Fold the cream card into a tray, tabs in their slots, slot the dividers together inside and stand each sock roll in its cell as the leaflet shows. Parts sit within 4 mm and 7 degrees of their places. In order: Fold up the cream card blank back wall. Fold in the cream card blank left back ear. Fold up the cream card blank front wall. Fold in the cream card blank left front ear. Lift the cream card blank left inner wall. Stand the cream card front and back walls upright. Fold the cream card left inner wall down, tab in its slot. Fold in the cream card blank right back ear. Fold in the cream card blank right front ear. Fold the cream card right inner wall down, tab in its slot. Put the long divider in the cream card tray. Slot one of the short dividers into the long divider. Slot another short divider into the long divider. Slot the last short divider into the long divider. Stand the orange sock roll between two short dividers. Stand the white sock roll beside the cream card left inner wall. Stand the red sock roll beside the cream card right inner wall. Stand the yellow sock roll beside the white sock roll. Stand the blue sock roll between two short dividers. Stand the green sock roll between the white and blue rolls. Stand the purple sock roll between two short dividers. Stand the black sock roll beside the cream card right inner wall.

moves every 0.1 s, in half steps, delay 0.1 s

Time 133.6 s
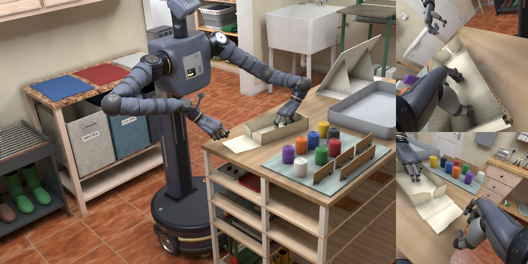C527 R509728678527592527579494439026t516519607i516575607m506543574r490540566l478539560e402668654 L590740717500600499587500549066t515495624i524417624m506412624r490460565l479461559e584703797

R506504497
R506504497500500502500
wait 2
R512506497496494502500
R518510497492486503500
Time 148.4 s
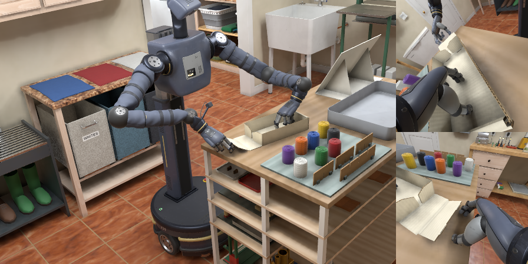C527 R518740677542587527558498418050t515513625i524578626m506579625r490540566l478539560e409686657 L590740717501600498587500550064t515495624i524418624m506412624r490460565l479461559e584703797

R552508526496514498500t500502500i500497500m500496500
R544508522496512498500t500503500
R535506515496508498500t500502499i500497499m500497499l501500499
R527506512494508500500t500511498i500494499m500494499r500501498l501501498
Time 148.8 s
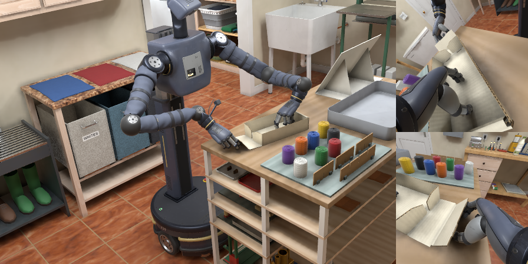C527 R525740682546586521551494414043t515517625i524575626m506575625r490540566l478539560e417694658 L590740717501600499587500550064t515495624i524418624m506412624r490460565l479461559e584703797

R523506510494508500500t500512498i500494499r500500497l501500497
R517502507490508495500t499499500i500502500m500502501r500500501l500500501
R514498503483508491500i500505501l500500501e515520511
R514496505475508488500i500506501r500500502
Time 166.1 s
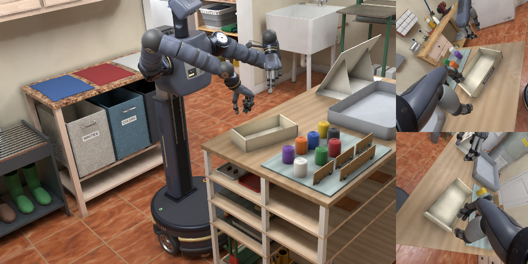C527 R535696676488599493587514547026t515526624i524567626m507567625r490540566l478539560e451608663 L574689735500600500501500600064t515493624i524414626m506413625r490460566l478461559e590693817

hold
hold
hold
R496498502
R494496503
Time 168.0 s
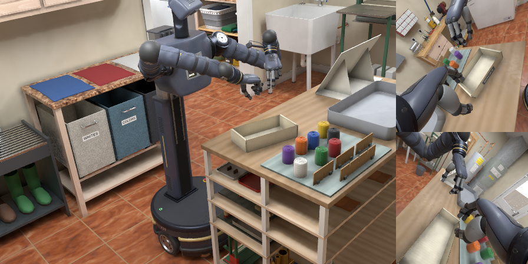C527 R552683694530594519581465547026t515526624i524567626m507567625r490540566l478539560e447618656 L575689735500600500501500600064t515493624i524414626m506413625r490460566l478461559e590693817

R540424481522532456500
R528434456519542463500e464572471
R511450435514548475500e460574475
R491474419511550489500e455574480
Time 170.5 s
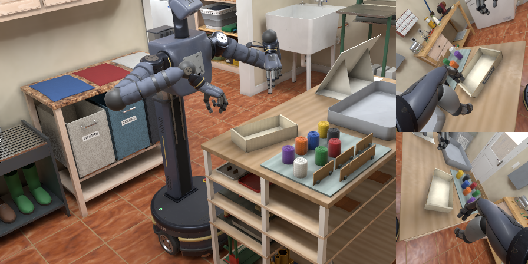C527 R507689668500600500600500499026t515526624i524567626m507567625r490540566l478539560e407661652 L575689735500600500501500600064t515493624i524414626m506413625r490460566l478461559e590693817

B492500480
R496498500500500500500 B487500469
L496498500 B483501459
R496498502500500500500 B480501450
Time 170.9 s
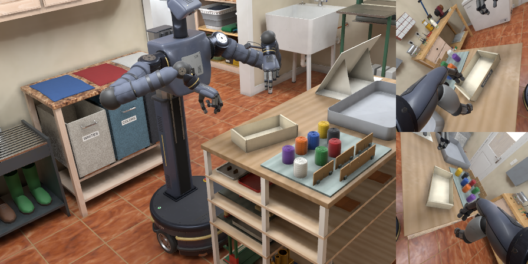C527 R499689668500600500600500494026t515526624i524567626m507567625r490540566l478539560e398661657 L570689731499600500506500600064t515493624i524414626m506413625r490460566l478461559e590693812

R496500502 B477501443
L498500500 B473502436
L498500500500502500500 B470502429
B469502425
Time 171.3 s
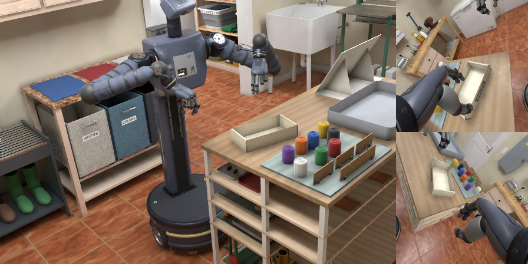C527 R473689672500600500597500477026t515526624i524567626m507567625r490540566l478539560e372661677 L554689721500600500523500597064t515493624i524414626m506413625r490460566l478461559e587693798

R498498502 B468502423
B466503419
B466503418
B466503419
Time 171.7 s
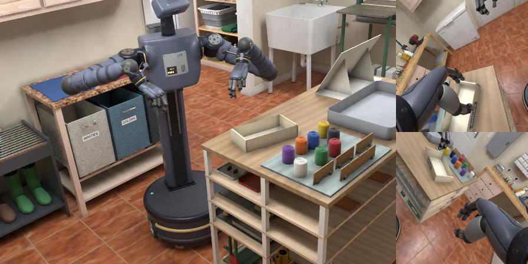C527 R435689685500600500588500453026t515526624i524567626m507567625r490540566l478539560e336661723 L526689712500600500548500588064t515493624i524414626m506413625r490460566l478461559e576693776

B467503422
B468502424
R502500500 B470502428
B472502433
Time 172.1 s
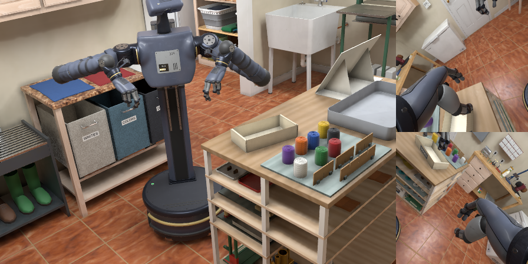C527 R408689703500600500577500436026t515526624i524567626m507567625r490540566l478539560e321661754 L503689711500600500565500576064t515493624i524414626m506413625r490460566l478461559e567693764

B475502439
B478501447
R502500498 L502500500 B481501456
L504500498 B485501464
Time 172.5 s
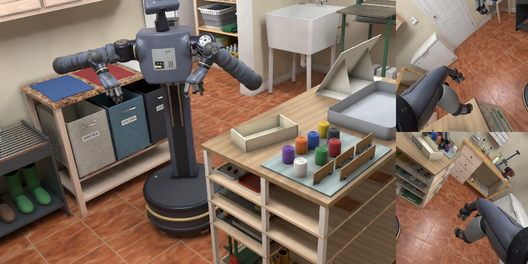C527 R387689725500600500562500422026t515526624i524567626m507567625r490540566l478539560e311661795 L481689714500600500579500562064t515493624i524414626m506413625r490460566l478461559e553693753

B489501473
R502500498 L502502498 B493501484
R502500496 L502502498500498500500 B498501493
B507500493
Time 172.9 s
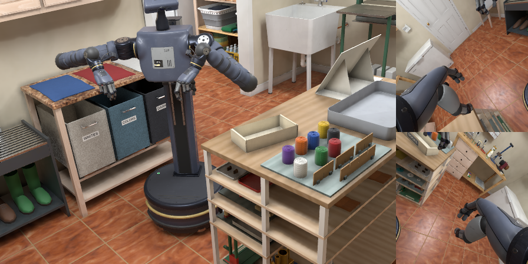C527 R381689734500600500557500418026t515526624i524567626m507567625r490540566l478539560e310661806 L474689717500600500583500556064t515493624i524414626m506413625r490460566l478461559e550693751

B519500486
B531500475
B541499465
L495502494 B550498456
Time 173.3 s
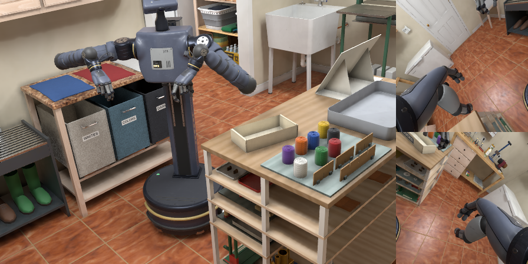C527 R377688729500600499554500416026t515526624i524567626m507567625r490540566l478539560e308661803 L470689709500600500584500554064t515493624i524414626m506413625r490460566l478461559e546693741

R496502500 B558498451
B564497449
B567497446
B567496446
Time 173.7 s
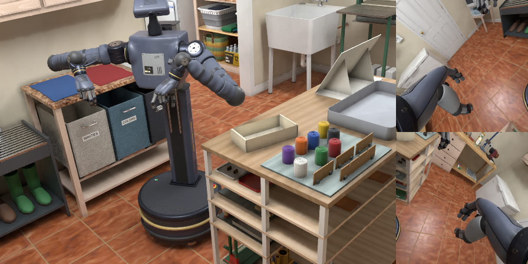C527 R358689717500600500543500410026t515526624i524567626m507567625r490540566l478539560e299661799 L447689684500600500590500543064t515493624i524414626m506413625r490460566l478461559e527693706

B565497448
B561497452
B554497458
B546498463
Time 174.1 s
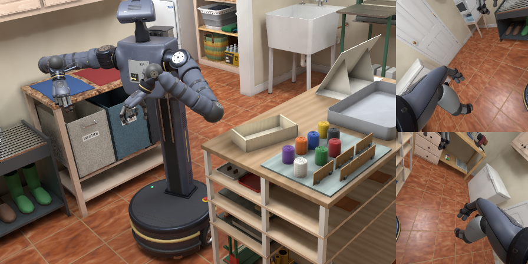C527 R334689704500600500529500404026t515526624i524567626m507567625r490540566l478539560e289661795 L417689659500600500596500529064t515493624i524414626m506413625r490460566l478461559e501693669

B536498474
B525499482
R504498502 L506498504 B512499492
B505499501
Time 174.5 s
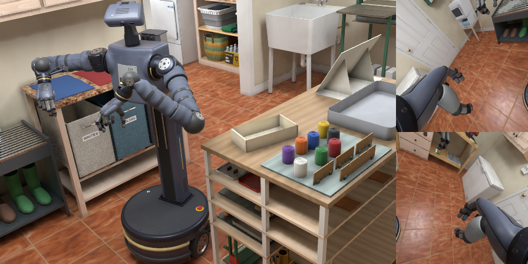C527 R319689699500600500520500402026t515526624i524567626m507567625r490540566l478539560e283661794 L398689646500600501598499520064t515493624i524414626m506413625r490460566l478461559e482693649

B507499509
B515499517
B524500525
R497504490 L497504492 B532500532
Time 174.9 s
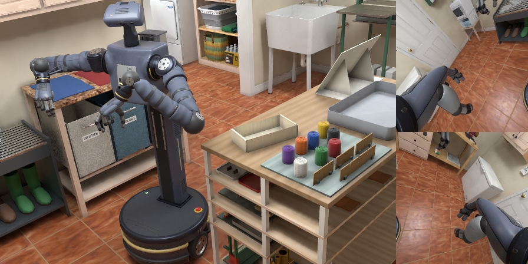C527 R319688693500600499522499403026t515526624i524567626m507567625r490540566l478539560e278661783 L399688643500600500597500522064t515493624i524414626m506413625r490460566l478461559e483693645

B539501538
B545501545
B550502551
B556502556
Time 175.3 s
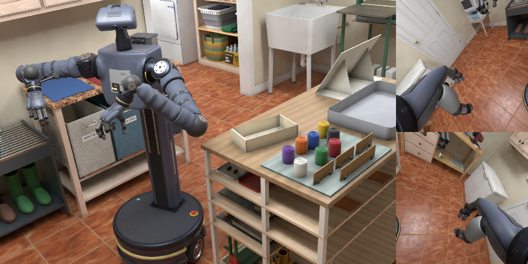C527 R319689671500600500532500405026t515526624i524567626m507567625r490540566l478539560e270661759 L404689628500600500595500532064t515493624i524414626m506413625r490460566l478461559e486693640

L500502496 B561503560
B565504564
B568504568
R504500498 B571505568
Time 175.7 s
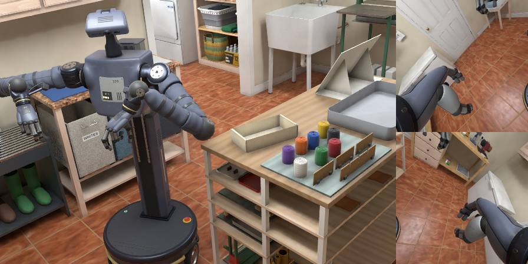C527 R325689627500600500549500413026t515526624i524567626m507567625r490540566l478539560e260661698 L416689602500600500587500549064t515493624i524414626m506413625r490460566l478461559e497693629

B573505570
B574505571
B574505570
B572505569
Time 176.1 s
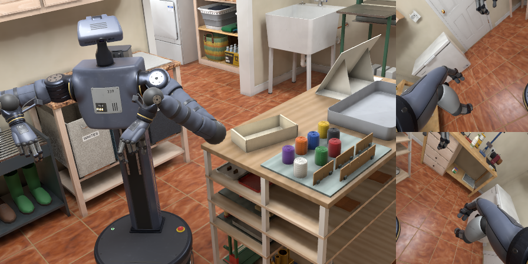C527 R338689588500600500564500423026t515526624i524567626m507567625r490540566l478539560e261661653 L432689580500600500577500564064t515493624i524414626m506413625r490460566l478461559e505693622

B570505566
B568505563
B565504560
B561504556
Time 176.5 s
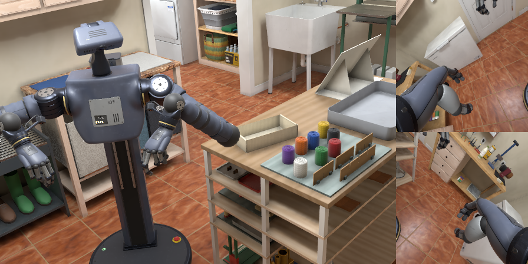C527 R361689549500600500578500438026t515526624i524567626m507567625r490540566l478539560e272661596 L455689560500600500562500578064t515493624i524414626m506413625r490460566l478461559e518693615

R500498502 B556503551
B550503546
B544502540
B537502535
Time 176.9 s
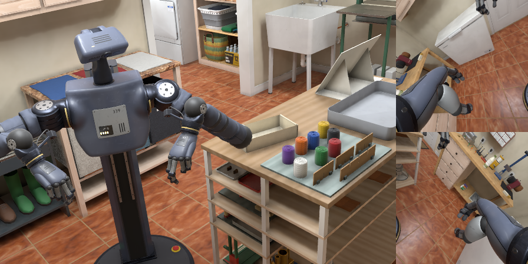C527 R384689520500600500587500451026t515526624i524567626m507567625r490540566l478539560e289661554 L476689546500600500549500587064t515493624i524414626m506413625r490460566l478461559e528693611

R498498504 B530502527
B523501521
L498498504 B515501512
R496498504 L496498502 B507501506
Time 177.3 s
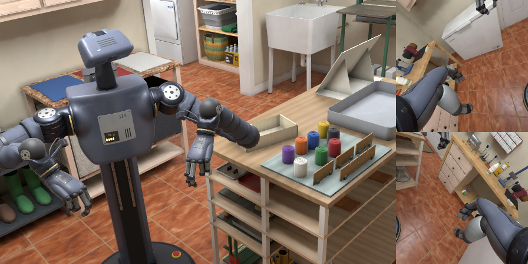C527 R400689507500600500591500459026t515526624i524567626m507567625r490540566l478539560e301661532 L488689541500600500541500591064t515493624i524414626m506413625r490460566l478461559e535693610

hold
hold
hold
hold
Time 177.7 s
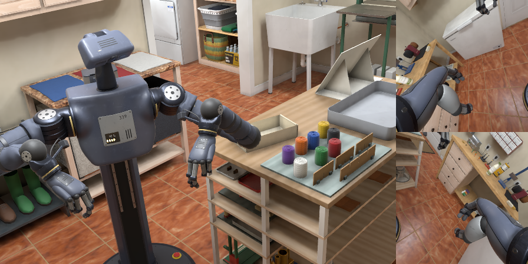C527 R400689506500600500591500460026t515526624i524567626m507567625r490540566l478539560e302661529 L489689540500600500540500591064t515493624i524414626m506413625r490460566l478461559e535693609

hold
hold
hold
B500500501
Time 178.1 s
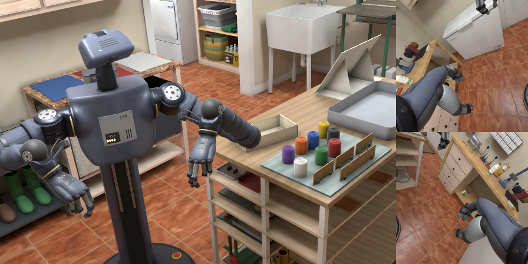C527 R401689505500600500592500460026t515526624i524567626m507567625r490540566l478539560e302661529 L489689540500600500540500592064t515493624i524414626m506413625r490460566l478461559e536693609

B503500507
B507500518
B511500531
L504502498 B514500541
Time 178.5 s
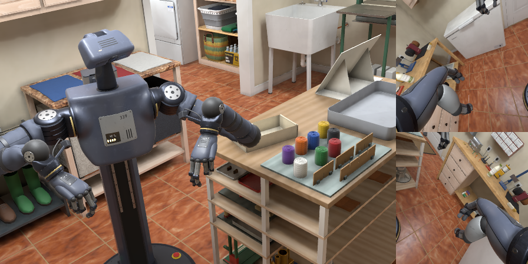C527 R404689505500600500593500462026t515526624i524567626m507567625r490540566l478539560e305661525 L491689541500600500538500593064t515493624i524414626m506413625r490460566l478461559e536693612

R504500500 B517501550
R504500500 L502500502 B521501558
L502500502 B523501565
B525501571
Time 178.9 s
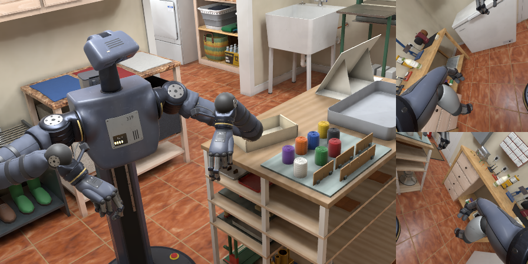C527 R426689499500600500597500477026t515526624i524567626m507567625r490540566l478539560e325661505 L506689549500600500523500597064t515493624i524414626m506413625r490460566l478461559e540693625

B526502576
B527502578
B527502578
L500500502 B526502576
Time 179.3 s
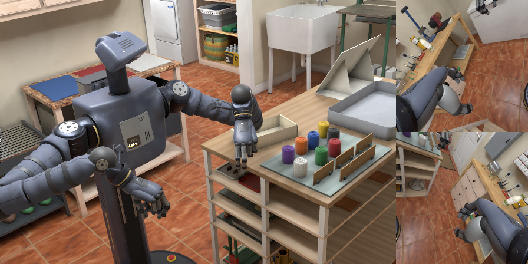C527 R463689497500600500600500502026t515526624i524567626m507567625r490540566l478539560e369661475 L529689565500600500498500600064t515493624i524414626m506413625r490460566l478461559e542693651

B525502573
B523502567
B520501560
B517501551
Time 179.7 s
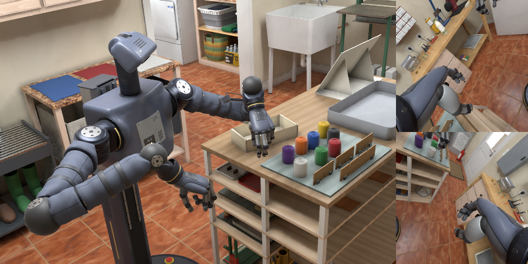C527 R491689502500600500598500521026t515526624i524567626m507567625r490540566l478539560e397661464 L542689581500600500479500598064t515493624i524414626m506413625r490460566l478461559e540693665

B514501543
B510501533
L498498498 B506501521
R496498500 B502501510
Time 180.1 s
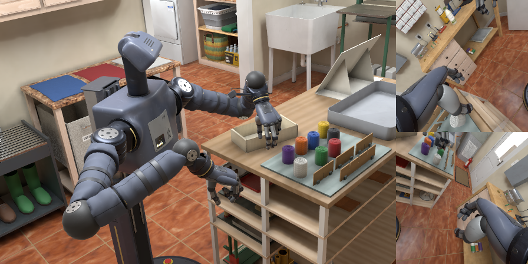C527 R509689508500600500594500533026t515526624i524567626m507567625r490540566l478539560e420661458 L550689593500600500467500595064t515493624i524414626m506413625r490460566l478461559e536693676

R494498498 B502501509
L498500498 B504501516
L502500500 B507501527
R506502502 B510501536
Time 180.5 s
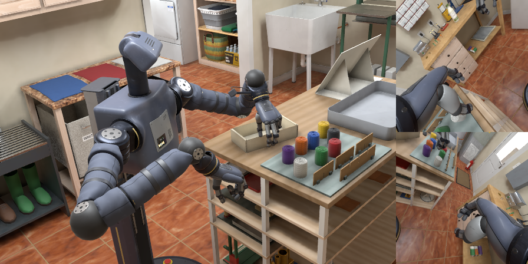C527 R512688510500600500593500536026t515526624i524567626m507567625r490540566l478539560e426661457 L550689596500600500464500593064t515493624i524414626m506413625r490460566l478461559e535693679

L504502504 B513501545
R502500502 B515501552
R502500502 B517501559
B519502565
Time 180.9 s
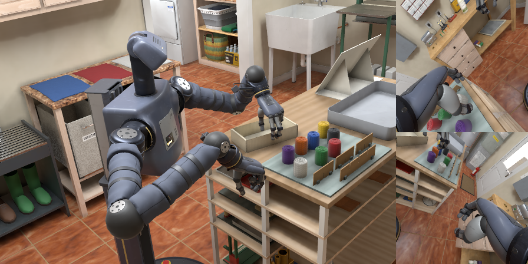C527 R528689520500600500588500548026t515526624i524567626m507567625r490540566l478539560e450661456 L555689611500600500452500588064t515493624i524414626m506413625r490460566l478461559e528693690

B521502570
B522502574
L500500502 B523502576
B523502579
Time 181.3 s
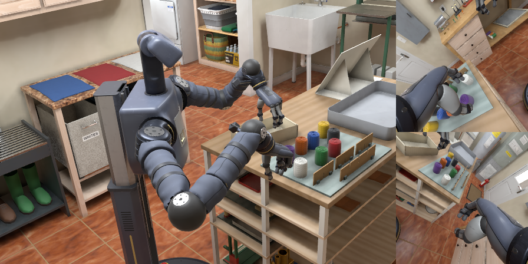C527 R552689540500600500575500566026t515526624i524567626m507567625r490540566l478539560e488661461 L558689634500600500434500576064t515493624i524414626m506413625r490460566l478461559e515693706

B522502579
B522502578
B522502575
B521502571
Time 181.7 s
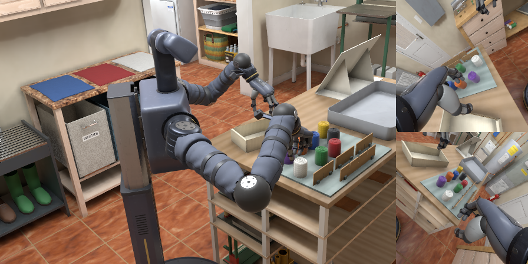C527 R572689567500600500558500582026t515526624i524567626m507567625r490540566l478539560e529661476 L555689661500600500418500558064t515493624i524414626m506413625r490460566l478461559e496693720

B519502566
B517502560
B514502552
B512501544
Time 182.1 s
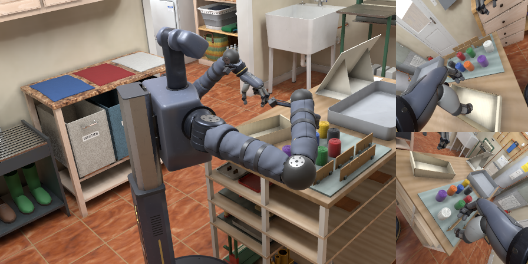C527 R584689597500600500538500593026t515526624i524567626m507567625r490540566l478539560e566661500 L547689684500600500407500538064t515493624i524414626m506413625r490460566l478461559e475693729

B510501535
B507501527
R500500496 L502500498 B504501517
L500498496
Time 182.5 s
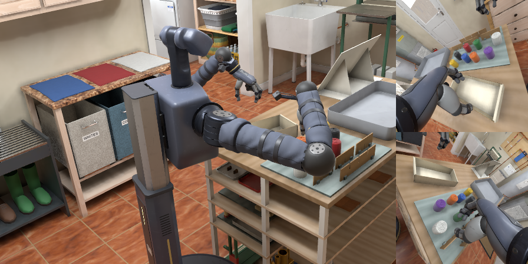C527 R587689609500600500530500595026t515526624i524567626m507567625r490540566l478539560e575661508 L543689693500600500405500530064t515493624i524414626m506413625r490460566l478461559e468693731

hold
hold
hold
hold
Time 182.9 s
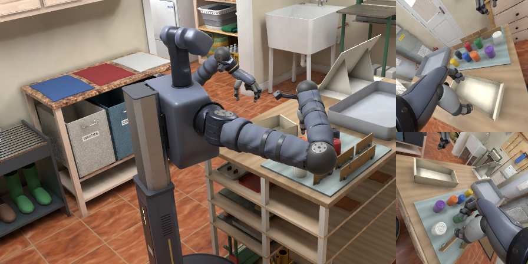C527 R587689610500600500529500596026t515526624i524567626m507567625r490540566l478539560e576661509 L542689693500600500404500529064t515493624i524414626m506413625r490460566l478461559e468693731

hold
hold
hold
R508504501500510500500t500504501i500494500m500496501 L503500512498508498500t500494501i500504500m500505501 B500500500
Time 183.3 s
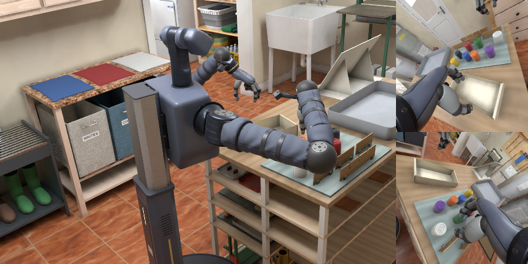C527 R587689610500600500528500596026t515526624i524567626m507567625r490540566l478539560e576661510 L542689693500600500404500528064t515493624i524414626m506413625r490460566l478461559e467693731

R518508501500520502500 L508500527498516496500t500487501i500511500m500512501
R524512502500530502500t500504500m500495500 L513500541496522496500t500487500
R530512500500536502500t500505499i499497499 L516500549497528494500t500490500i500512500m500512500
R532514501500538504500t501514496i499493498m499493497r500500498l501500498 L516500555497532494500t500490500i500513500m500513500
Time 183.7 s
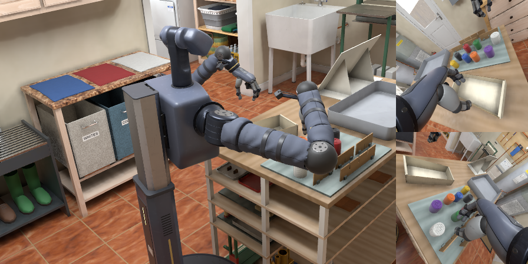C527 R591690610499600500541500591018t515530625i524562626m507563626r490540566l478539560e577661510 L544689698502600498407502538045t515483625i524423626m506423626r490460566l478461559e466693731

R532514501500538504500t500504499i500498499m500498499r501500500l501500500 L518500556497534494500t500490500i500514500m500513500
R532514501498538502500t501509497i499495499m500495498r500500498l501500498 L518500556495534492500t500489500i500507500m500506500
R534512501498538502500t499494502i501504501m500502501r500500501l500500501 L518500556495532492500t500495499i500505499m500505499
R534508501500538502500 L516500549497530492500t500496499
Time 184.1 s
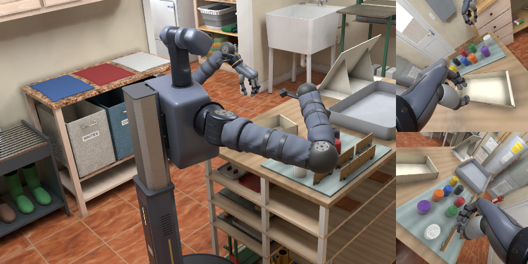C527 R598694610496600500567502574003t516539622i523557624m506558624r490540565l479539558e579663514 L548689711507600493422510561018t515470625i524437626m506437626r490460566l478461559e468692731

R532506501500538502500i501504501m500503502 L515500541498526494500t500497499i499504499m500504499
R532506499498538502500 L510502531498518496500t500499500i499500500m500501500
R532504501498538502500 L506500521498512498500t500496499i499502499m500502499
R532502501500540502500 L503500510t499500500i500499500m500499500
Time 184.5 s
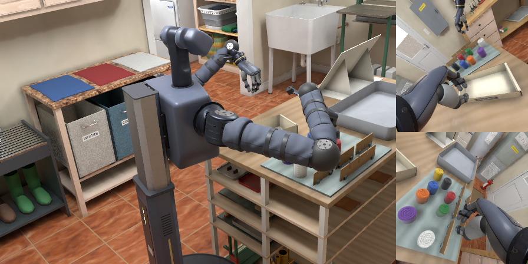C527 R604695610495600501583504555013t515533624i524561625m506561625r490540566l479539560e581664517 L551689719509599490433514572012t516467624i523440625m506440625r490460566l478461559e471691731

R530502500500538504500e514496527
R530504500500538504500e514494527
R532502501498538502500 Lt500501501
R532502501498538502500
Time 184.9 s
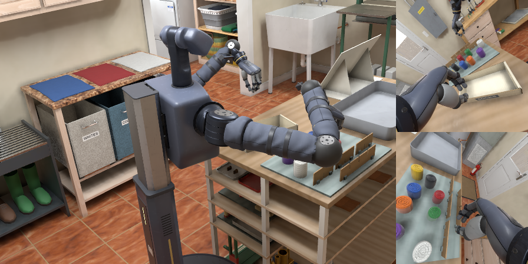C527 R611696611492600503595507530013t515533624i524561625m506561626r490540566l479539560e584663523 L551689720509599489434514574012t515467624i523440625m506439625r490460566l478461559e472690731

R530502500500538502500
R530504500500538502500
R532504501498538502500
R532504501498538502500
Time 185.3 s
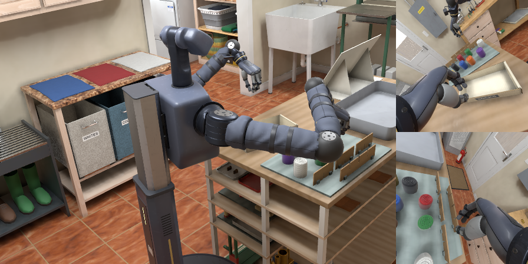C527 R618696611491600504600509502013t515533624i524561625m506561626r490540566l479539560e587664529 L551689720509599489434514574013t515467625i523440625m506439625r490460566l478461559e472690731

R532508501500538502500 L500500502
R532514501500538504500
R532518499498538504500
R532524499498540502500
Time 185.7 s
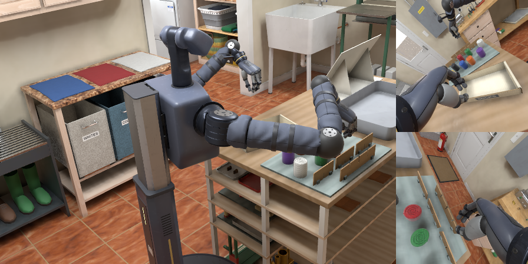C527 R625698611490599506596511474013t515533624i524561625m506561626r490540566l479539560e589665537 L551689720509599489434514574013t515467625i523440625m506439625r490460566l478461559e472690731

R532528501500540502500e507508537
R532532501500538502500e505508533
R532534501498538502500e505508537
R530536500498536502500e505502537
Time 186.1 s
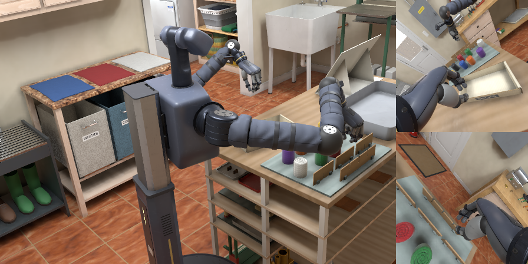C527 R632704611490599508584513447013t515533624i524561625m506561626r490540566l479539560e591666544 L551689720509599489434514574013t515467625i523440625m506439625r490460566l478461559e472690731

R526534500500534502500e504496528
R522526500500526502500e502496522
R516518499500518500500
R508508501500510500500
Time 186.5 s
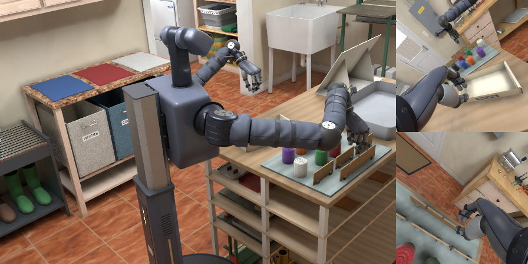C527 R638711611491599510568514428013t515533624i524561625m506561626r490540566l479539560e592667552 L551689720509599489434514574013t515467625i523440625m506439625r490460566l478461559e472690731

hold
hold
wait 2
R500498500
hold
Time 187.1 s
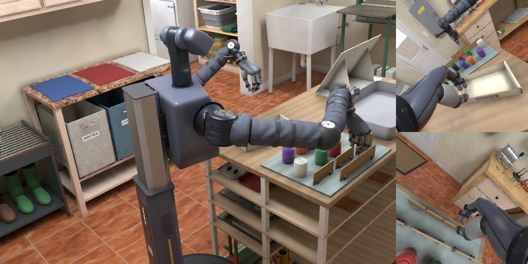C527 R639712611491599510565514426013t515533624i524561625m506561626r490540566l479539560e592667552 L551689720509599489434514574013t515467625i523440625m506439625r490460566l478461559e472690731

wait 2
R500522500
R500544498
R500552498
R500546498
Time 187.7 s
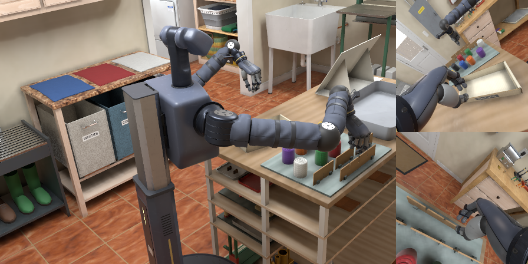C527 R639716611491599510565514426013t515533624i524561625m506561626r490540566l479539560e591669552 L551689720509599489434514574013t515467625i523440625m506439625r490460566l478461559e472690731

R498542498
R498536500
R500532500
R500530500
